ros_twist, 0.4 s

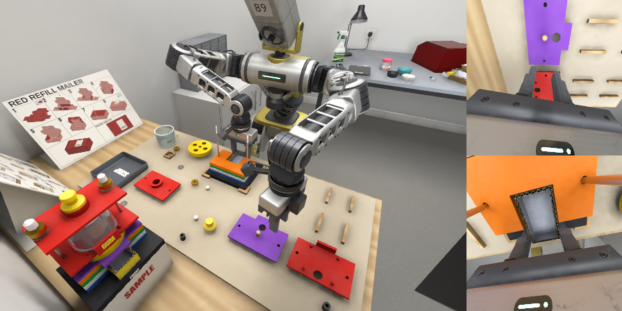R 358 1 874, 0 0 -100, 1 -100 0, 49. L 615 253 948, 0 0 -100, -98 21 0, 30. Base. Camera 930 336 1398, -66 -43 -62, -52 85 -3

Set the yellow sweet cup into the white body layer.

right_twist: {linear: {x: 0.000, y: 0.000, z: -0.023}, angular: {x: 0.02, y: -0.01, z: 0.02}}
right_gripper: {position: 0.047}
left_twist: {linear: {x: 0.000, y: 0.000, z: 0.000}, angular: {x: 0.00, y: 0.00, z: 0.00}}
left_gripper: {position: 0.030}
cmd_vel: {linear: {x: 0.000, y: 0.000}, angular: {z: 0.000}}
